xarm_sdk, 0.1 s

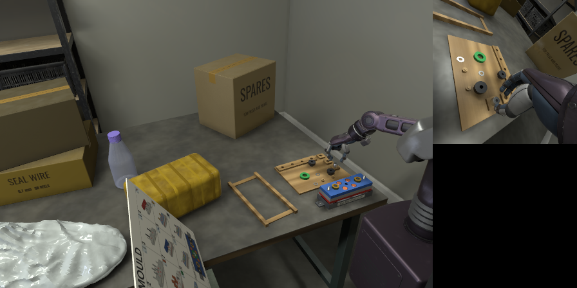R 614 -191 55, 0 0 -100, 67 75 0, 26, tips 12 20 104, 20 58 105, 5 59 105, -8 33 56, -18 33 50. Base. Camera -256 405 741, 84 -14 -52, -20 -98 -7
arm.set_servo_cartesian([614.4, -190.8, 54.9, -180.0, 0.0, 138.2])
arm.set_gripper_position(273)
arm.move_thumb(12.5, 20.0, 104.3)
arm.move_index(19.8, 58.4, 105.1)
arm.move_middle(5.3, 58.6, 105.3)
arm.move_ring(-8.4, 33.3, 55.7)
arm.move_little(-17.6, 33.0, 50.0)
base.move(0.0, 0.0, 0.0)

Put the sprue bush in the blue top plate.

arm.set_servo_cartesian([616.3, -192.6, 50.1, -180.0, -0.1, 138.2])
arm.set_gripper_position(281)
arm.move_thumb(12.6, 19.7, 104.3)
arm.move_index(19.8, 59.3, 105.4)
arm.move_middle(5.3, 58.5, 105.3)
arm.move_ring(-8.4, 34.2, 55.7)
arm.move_little(-18.1, 33.1, 49.5)
base.move(0.1, 0.0, 0.0)
